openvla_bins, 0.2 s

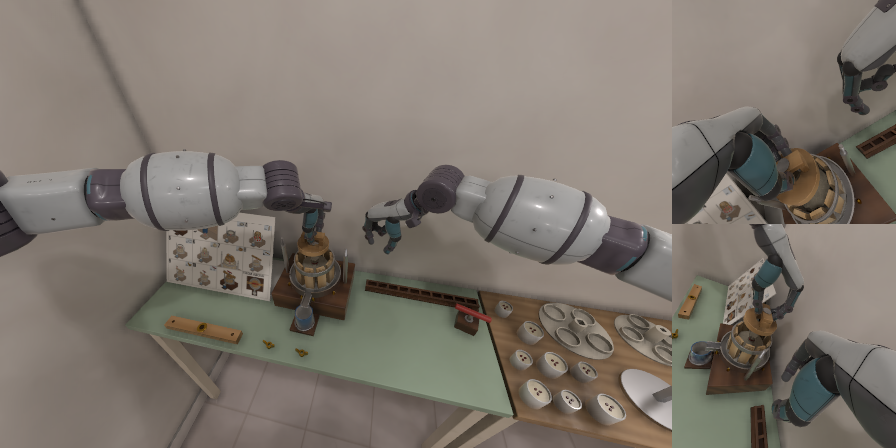R 128 57 707, 0 79 62, -71 -44 55, 20, tips 22 30 153, 23 86 155, 9 54 92. L -69 27 724, 0 78 63, -21 61 -76, 22, tips 21 -37 152, 33 -80 154, 9 -80 154. Base. Head 6 38. Camera 746, 0 -79 -62

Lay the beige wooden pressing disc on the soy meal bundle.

128 128 128 128 128 128 43 128 128 128 128 128 128 128 128 128 128 144 140 128 128 128 16 129 128 128 128 128 128 128 128 128 128 128 128 128 128
